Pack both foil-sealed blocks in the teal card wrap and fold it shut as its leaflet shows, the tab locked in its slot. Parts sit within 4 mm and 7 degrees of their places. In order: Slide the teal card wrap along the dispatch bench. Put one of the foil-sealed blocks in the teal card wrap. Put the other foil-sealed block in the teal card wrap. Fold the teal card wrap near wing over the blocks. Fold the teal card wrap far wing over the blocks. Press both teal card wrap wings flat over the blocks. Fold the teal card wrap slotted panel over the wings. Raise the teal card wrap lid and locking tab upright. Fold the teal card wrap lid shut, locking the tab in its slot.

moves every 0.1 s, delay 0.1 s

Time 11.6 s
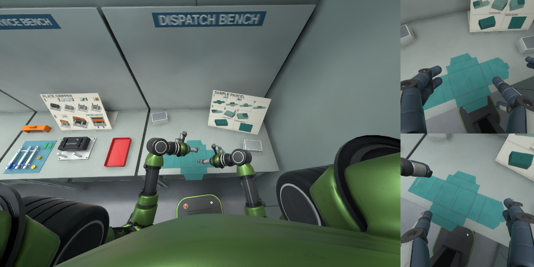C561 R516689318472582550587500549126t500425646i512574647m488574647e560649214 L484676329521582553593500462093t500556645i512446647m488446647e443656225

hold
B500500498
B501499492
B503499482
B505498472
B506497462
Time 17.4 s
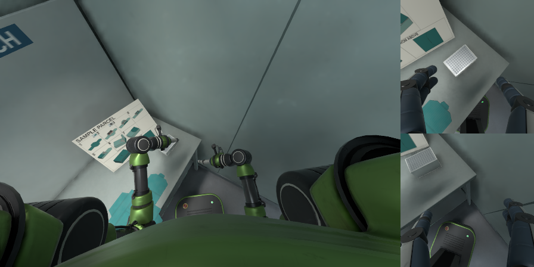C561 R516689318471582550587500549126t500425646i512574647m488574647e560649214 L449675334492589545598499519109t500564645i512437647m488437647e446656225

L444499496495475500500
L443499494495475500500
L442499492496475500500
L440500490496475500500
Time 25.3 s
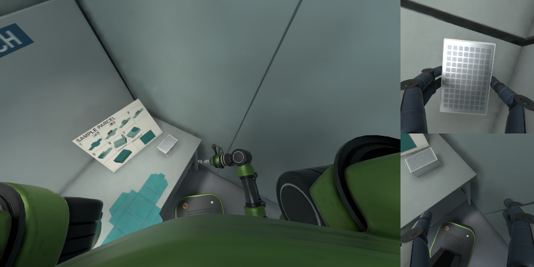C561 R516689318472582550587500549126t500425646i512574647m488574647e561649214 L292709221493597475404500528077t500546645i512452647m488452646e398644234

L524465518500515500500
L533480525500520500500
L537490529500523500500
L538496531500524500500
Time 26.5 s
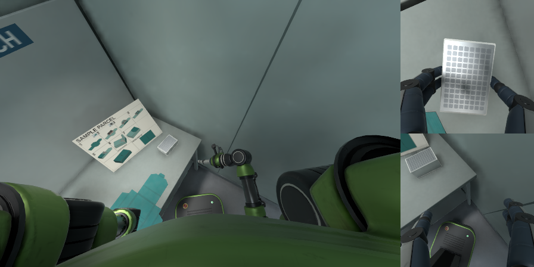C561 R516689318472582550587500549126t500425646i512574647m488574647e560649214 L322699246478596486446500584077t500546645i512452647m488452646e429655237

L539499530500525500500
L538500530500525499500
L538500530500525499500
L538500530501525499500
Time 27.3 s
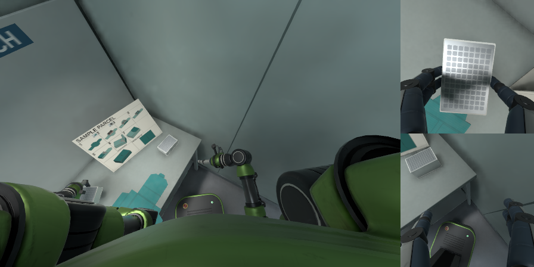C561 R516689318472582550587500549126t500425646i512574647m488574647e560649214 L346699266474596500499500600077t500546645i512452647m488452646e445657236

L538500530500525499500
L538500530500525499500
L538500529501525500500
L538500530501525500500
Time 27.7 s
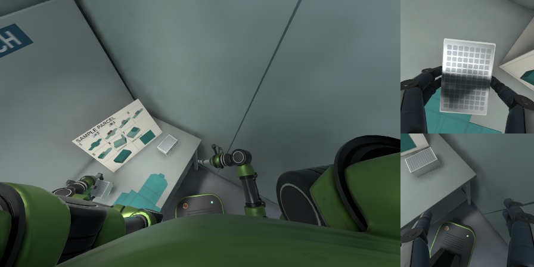C561 R516689318472582550587500549126t500425646i512574647m488574647e560649214 L359700278475597507530501595077t500546645i512452647m488452646e451656235

L538500530501525500500
L538499530500525500500
L538499530500525499500
L538500530500525499500
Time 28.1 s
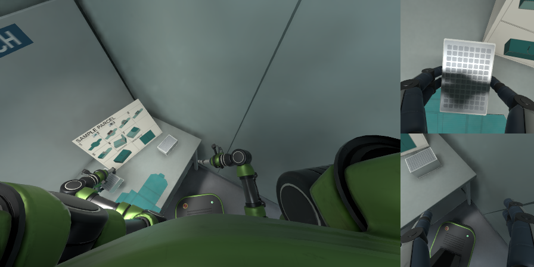C561 R516689318472582550587500549126t500425646i512574647m488574647e560649214 L370700286477596513552501585077t500546645i512452647m488452646e453656233

L537500530500524499500
L537500529501524499500
L535500528501523500500
L530499523501520500500
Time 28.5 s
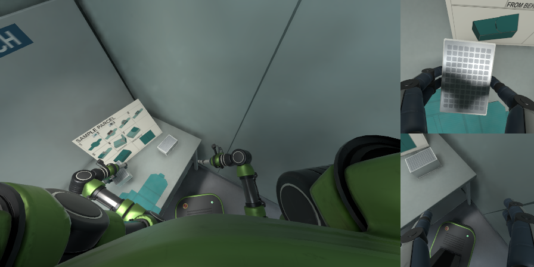C561 R516689318472582550587500549126t500425646i512574647m488574647e560649214 L382700296482597519573500568077t500546645i512452647m488452646e454656232

L523499518500516500500
L514499511
hold
hold
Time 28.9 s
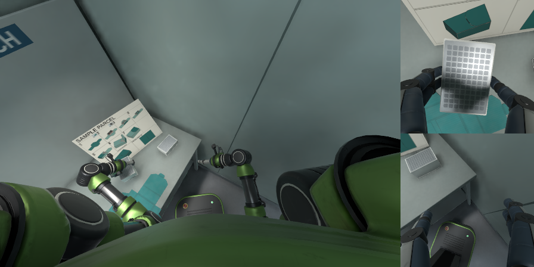C561 R516689318472582550587500549126t500425646i512574647m488574647e560649214 L389700302485597521583501555077t500546645i512452647m488452646e452656231

hold
hold
B496503500
B487510500
B473519500
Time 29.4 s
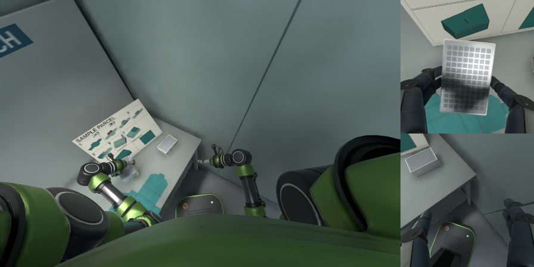C561 R515689318471582550587501549126t500425646i512574647m488574647e559649212 L389700302485597521584501555077t500546645i512452647m488452646e451656229

B462526499
B457530499
B459529500
B468522500
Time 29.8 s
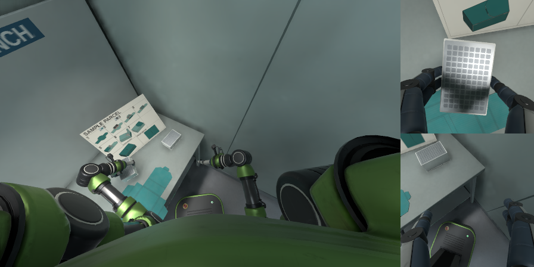C561 R515689317471582550587500549126t500425646i512574647m488574647e560649212 L389700301485597521584500555077t500546645i512452647m488452646e452656230

B482512500
hold
hold
hold
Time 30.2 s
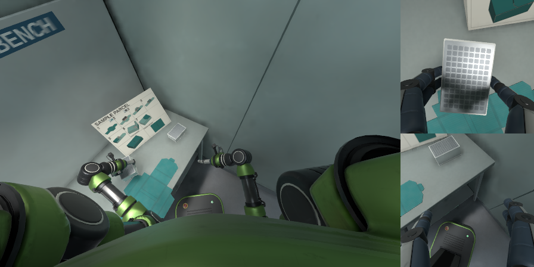C560 R517689320472582550587500549126t500425646i512574647m488574647e561650217 L390701304486597522584500555077t500546645i512452647m488452646e454656233

hold
hold
hold
hold
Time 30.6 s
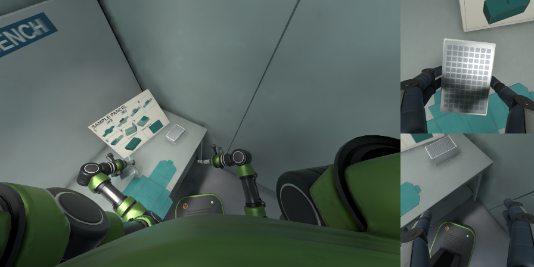C561 R515689318471582550587501549126t500425646i512574647m488574647e560649213 L389700302485597521584501555077t500546645i512452647m488452646e452656230

hold
hold
hold
hold
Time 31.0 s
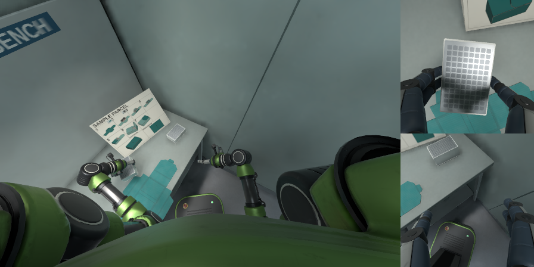C561 R516689318472582550587500549126t500425646i512574647m488574647e560649214 L389701303486597521584500555077t500546645i512452647m488452646e452656231

hold
L499499496
L496500485500498500500
L492502471500495500500
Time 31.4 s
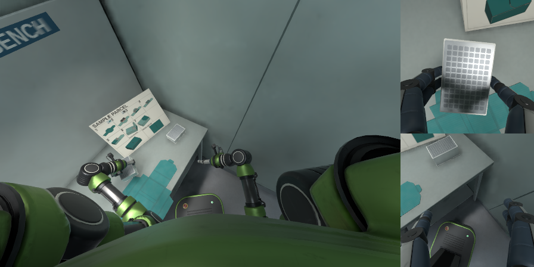C561 R516689318471582550587500549126t500425646i512574647m488574647e560649214 L389700303486597521584500555077t500546645i512452647m488452646e452656231

L489504453500492500500
L488506438500489500500
L493505428500487500500
L501504424500485500500
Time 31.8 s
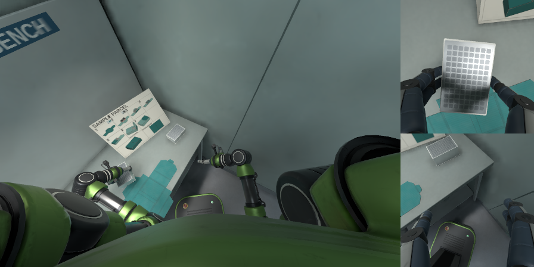C561 R516689318471582550587500549126t500425646i512574647m488574647e560649214 L385702287484597521578500562077t500546645i512452647m488452646e460655230

L516501426500484500500
L531498431499482501500
L547493443499481501500
L560490455499481500500
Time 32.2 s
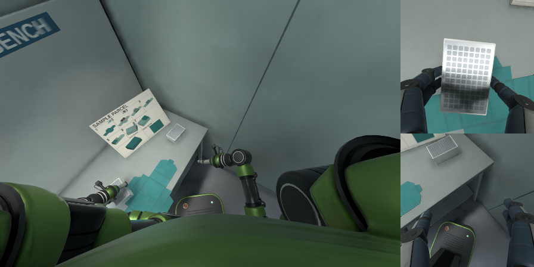C561 R516689318472582550587500549126t500425646i512574647m488574647e560649214 L390703265480596518566499575077t500546645i512452647m488452646e478651235

L565488471499483500500
L563490483499485500500
L545498492499490500500
L526507497
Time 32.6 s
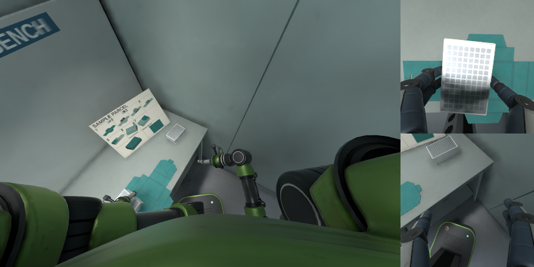C561 R516689318471582550587500549126t500425646i512574647m488574647e560649214 L407700255477596514553500585077t500546645i512452647m488452646e495642243

L510509498
L502507499
hold
hold
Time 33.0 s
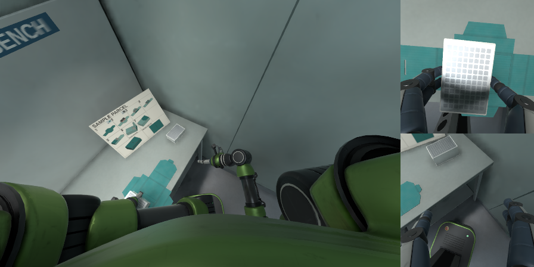C561 R516689318471582550587500549126t500425646i512574647m488574647e560649214 L414702254477596513548500587077t500546645i512452647m488452646e502637247

hold
L501499500500499500500
hold
hold
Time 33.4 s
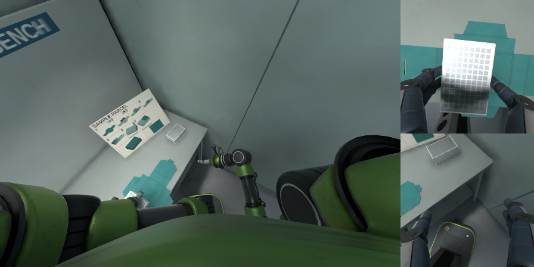C561 R516689318471582550587500549126t500425646i512574647m488574647e560649214 L414702254477596513548500588077t500546645i512452647m488452646e502637246

L499499499500500500500
hold
hold
hold
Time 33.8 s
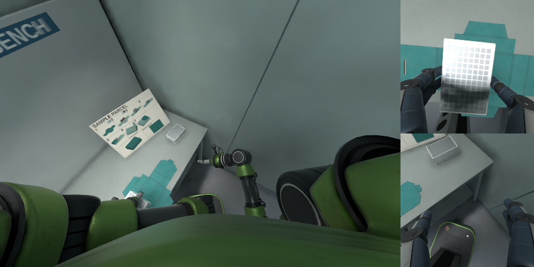C561 R516689318471582550587500549126t500425646i512574647m488574647e560649214 L414702254477597512548500588077t500546645i512452647m488452646e502637246

hold
hold
L499500499
hold
hold
L500500500
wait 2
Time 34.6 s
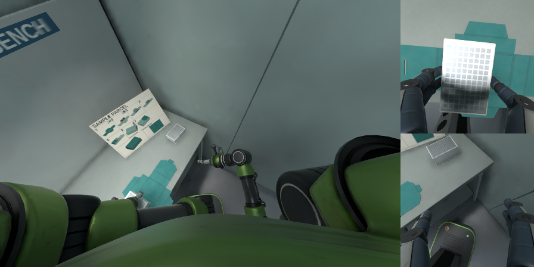C561 R516689318471582550587500549126t500425646i512574647m488574647e560649214 L413702254477597512548500588077t500546645i512452647m488452646e502637246

hold
L503508499500499500500
L505516499500498500500
L505525499
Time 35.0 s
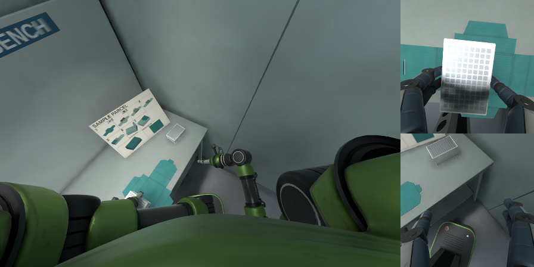C561 R516689318471582550587500549126t500425646i512574647m488574647e560649214 L414703254477597512548500588077t500546645i512452647m488452646e502637246

L503529499
L501528499
L500525499
L500519499
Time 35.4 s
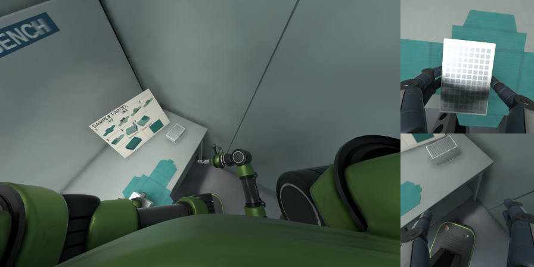C561 R516689318471582550587500549126t500425646i512574647m488574647e560649214 L415712254477597512546500589077t500546645i512452647m488452646e501637247

L500514499t500476497i500520498m500521498
L500509500t500492500i500507500m500507500
L500504500t500501501i500499500m500499500
Lt500502500i500498500m500498500
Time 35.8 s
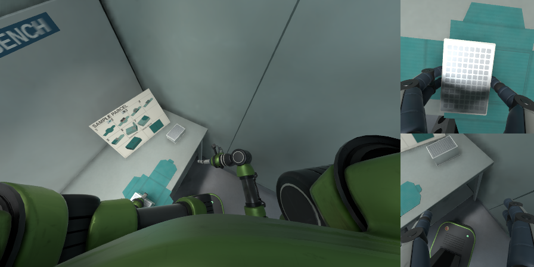C561 R516689318471582550587500549126t500425646i512574647m488574647e560649214 L415717254477596512546500589079t500547645i512451646m488451646e500638247

Lt500503500i500497500m500497500
Lt500503500i500496500m500496500
Lm500497500
Lt500504500i500499500m500499500
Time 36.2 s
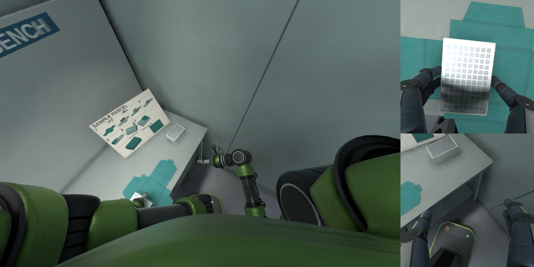C561 R516689318471582550587500549126t500425646i512574647m488574647e560649214 L415717254477597512546500589086t500550645i512447647m488447646e500638247

Lt500503500i500502500m500502500
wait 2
L499490499
L499479499
L500468499
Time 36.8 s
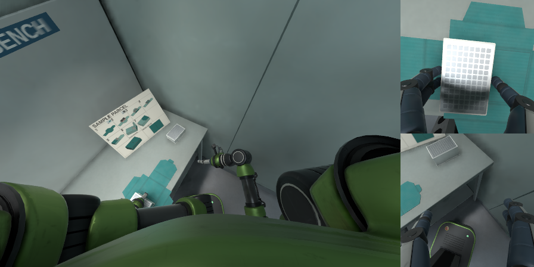C561 R516689318471582550587500549126t500425646i512574647m488574647e560649214 L415717254477597512546500589088t500553645i512448646m488448646e500638247

L500463500
L500466500
L500472500
L500482500
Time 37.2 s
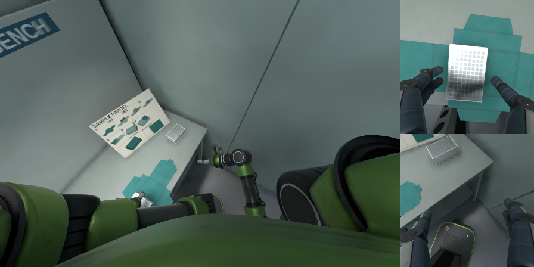C561 R516689318471582550587500549126t500425646i512574647m488574647e560649214 L415705254477597512546500589088t500553645i512448646m488448646e503636247

hold
hold
hold
hold
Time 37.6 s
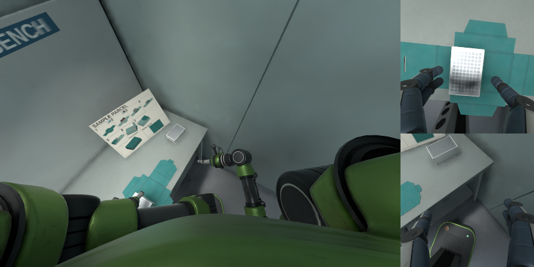C561 R516689318471582550587500549126t500425646i512574647m488574647e560649214 L415702254477597512546500589088t500553645i512448646m488448646e503635247

B499500502
B497502509
B493504519
B488506530
B483508541
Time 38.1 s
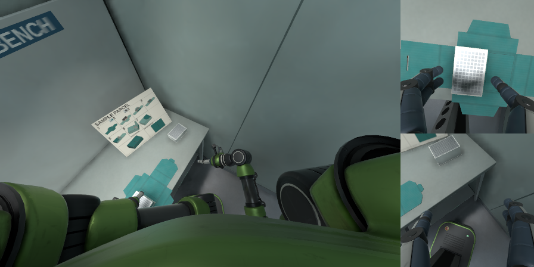C561 R515689318471582550587501549126t500425646i512574647m488574647e559649213 L414702254477597512546500589088t500553645i512448647m488448646e502635246

B480510550
B477511558
B474512566
B471513573
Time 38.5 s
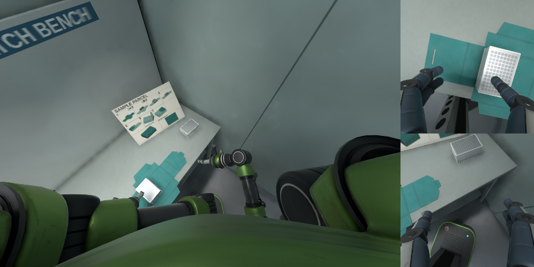C561 R516689318471582550587500549126t500425646i512574647m488574647e560649214 L415702254477597512546500589088t500553645i512448647m488448646e503636247

B469513578
B467514581
B466515584
B466515585
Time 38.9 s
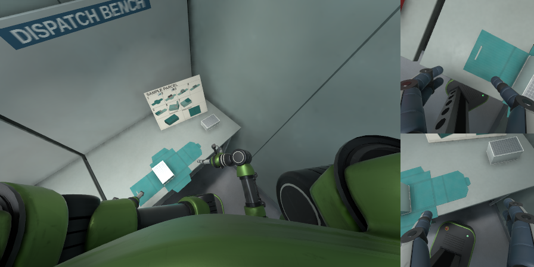C561 R516689318472582550587500549126t500425646i512574647m488574647e560649214 L415702254477597512546500589088t500553645i512448647m488448646e503636247

B466514585
B466514583
B468514580
B470514576
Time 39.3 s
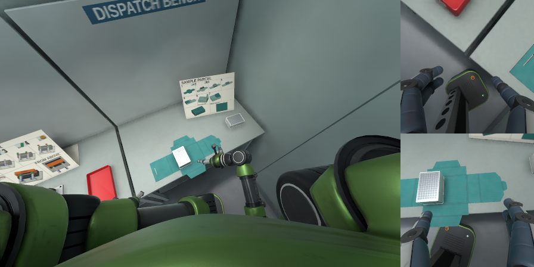C561 R516689318472582550587500549126t500425646i512574647m488574647e560649214 L415702254477597512546500589088t500553645i512448647m488448646e502636246

B472513570
B474512564
B478510556
B482509547
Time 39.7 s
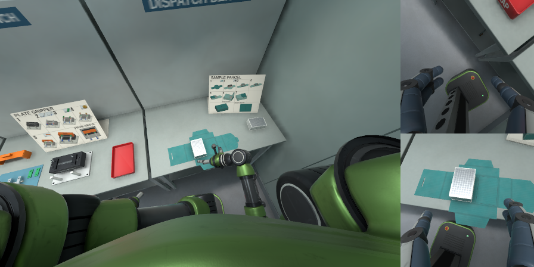C561 R516689318472582550587500549126t500425646i512574647m488574647e560649214 L415702254477597512546500589088t500553645i512448647m488448646e504636248

B486507537
B489505527
B493503516
hold
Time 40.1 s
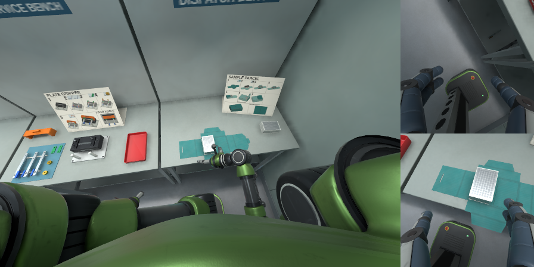C560 R516689318472582550587500549126t500425646i512574647m488574647e560649215 L415702255477597512546500589088t500553645i512448647m488448646e503636248

hold
hold
hold
hold
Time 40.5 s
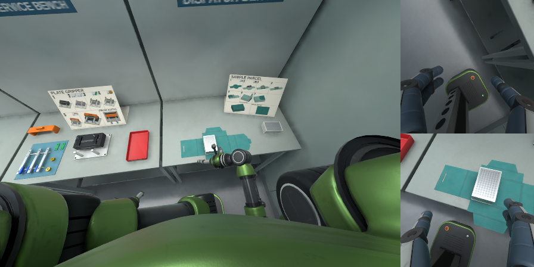C561 R516689318471582550587500549126t500425646i512574647m488574647e560649214 L415702254477597512546500589088t500553645i512448647m488448646e503636247

hold
hold
R500502499 L500503499
R500508500e500508500 L500508500e500508500
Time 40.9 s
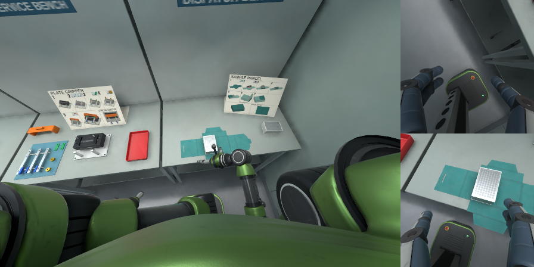C561 R516689318471582550587500549126t500425646i512574647m488574647e560649214 L415702254477597512546500589088t500553645i512448647m488448646e503636247

R500512500e500513500 L500512500e500513500
R500512500e500514500 L499512500e500514500
hold
hold
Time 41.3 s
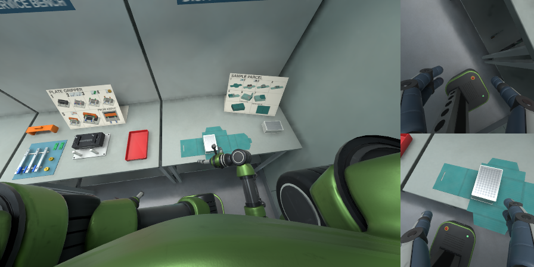C561 R516689318471582550587500549126t500425646i512574647m488574647e560649214 L415702254477597512546500589088t500553645i512448647m488448646e503636247

hold
R499500499
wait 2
R508500504499504499500t500503500i500497500m500497500
R518501509498509498500t500511500i500489500m500489500
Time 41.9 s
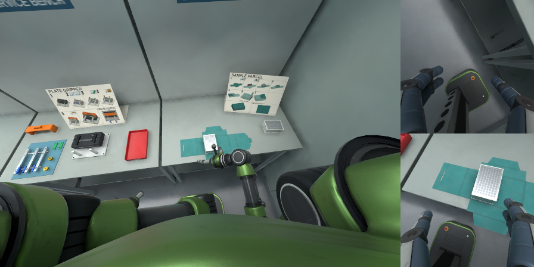C561 R516689318471582550587500549126t500425646i512574647m488574647e560649214 L415702254477597512546500589088t500553645i512448647m488448646e503636247

R530501516496516497500t500509503i500493502m500493502
R538501521495520497500t500501499i500499499m500499499
R543501524494523496500t500502500i500500499m500500499
R545502525494524496500t500516502i500487502m500487502
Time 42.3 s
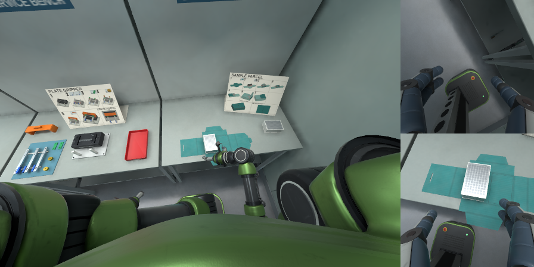C561 R523690322480584550593500537115t500433647i512566648m488566648e557650215 L415702254477597512546500589088t500553645i512448647m488448646e503636247

R546502525494524496500t500501499i500498499m500498499
R546502525495524496500t500504501i500495501m500495501
R546501525495525497500t500517500i500486501m500486501
R546501525496525497500t500497498i500502499m500502499
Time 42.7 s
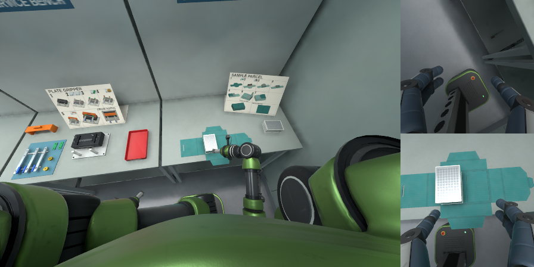C561 R540691332498588547600497509102t500440647i512559648m488559648e552653223 L415702254477597512546500589088t500553645i512448647m488448646e503636247

R547502525496525497500
R548502525497525498500
R548502526497525498500t500495499
R548502526497525498500
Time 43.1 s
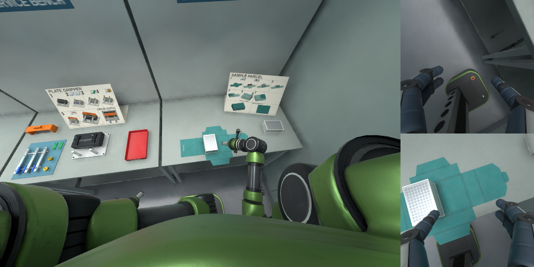C561 R554691339511590542599495485106t500438646i512561647m488561647e551654229 L415702254477597512546500589088t500553645i512448647m488448646e503636247

R548501526498525498500i500501500m500501500 L500500499
R548501526498525499500
R549501526499525499500
R550501527499525499500
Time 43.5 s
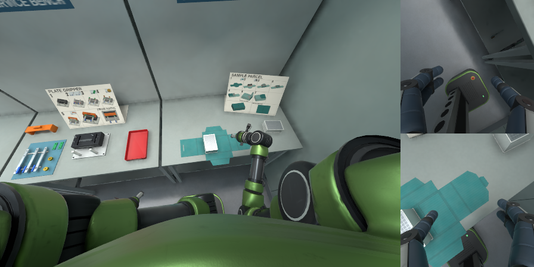C561 R569692347523591534591493458109t500436645i512563647m488563647e551656239 L415702254477597512546500589088t500553645i512448647m488448646e503636247

R550501527500525499500
R550501527500525500500
R551502527501525500500
R552501528502525500500
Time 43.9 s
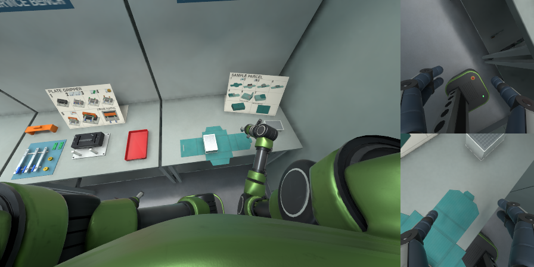C561 R586693356531592526576492435110t500436645i512563647m488563647e554657250 L415702254477597512546500589088t500553645i512448647m488448646e503636247

R552501528503525500500
R553501528503524500500
R553501528504524500500
R554501528504524500500
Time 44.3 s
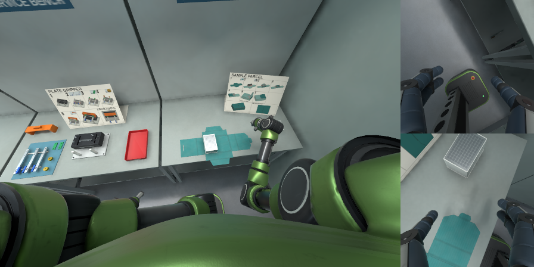C561 R605694366537591517552495415110t500436645i512563647m488563647e561655265 L415702254477597512546500589088t500553645i512448647m488448646e503636247

R554502529505525500500
R555502529505525500500
R555502529506524500500
R555502529507523500500
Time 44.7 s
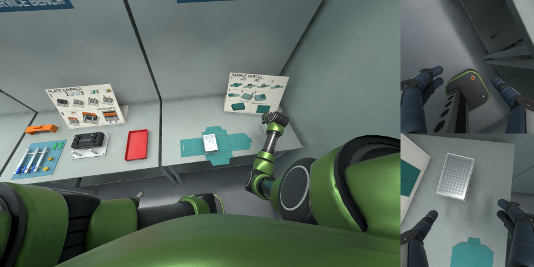C561 R620695374540591511530498405110t500436645i512563647m488563647e566653274 L415702254477597512546500589088t500553645i512448647m488448646e503636247

R550509526507521500500
R542516522506518500500
R527523514
R513524507
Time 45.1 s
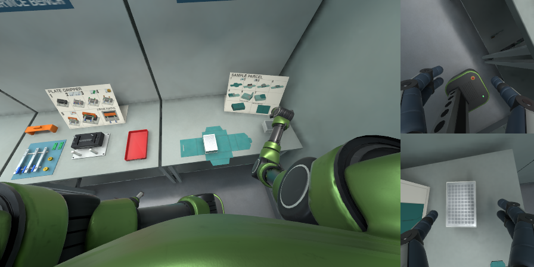C561 R637698383541591507506505400110t500436645i512563647m488563647e574647286 L415702254477597512546500589088t500553645i512448647m488448646e503636247

R503518501501502499500
hold
hold
hold
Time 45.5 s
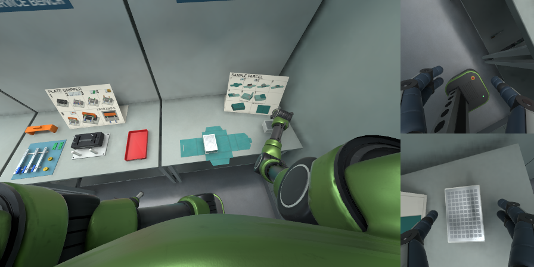C561 R641704385542591506501507400110t500436645i512563647m488563647e576645289 L414702254477597512546500589088t500553645i512448647m488448646e502636247

R499500499
hold
R498501502
R496504507
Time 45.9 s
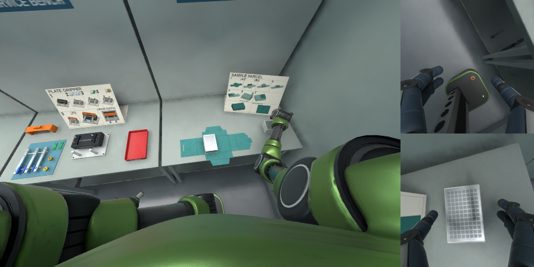C561 R641705385542590507501507400110t500436645i512563647m488563647e576645289 L415702254477597512546500589088t500553645i512448647m488448646e503636247

R495509509
R496516507
R498521503
R499522500
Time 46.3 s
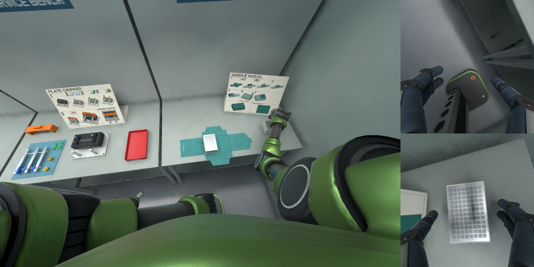C561 R640708388542590506501507400110t500436645i512563647m488563647e576644291 L415702254477597512546500589088t500553645i512448647m488448646e503636247

R499517499
hold
hold
hold
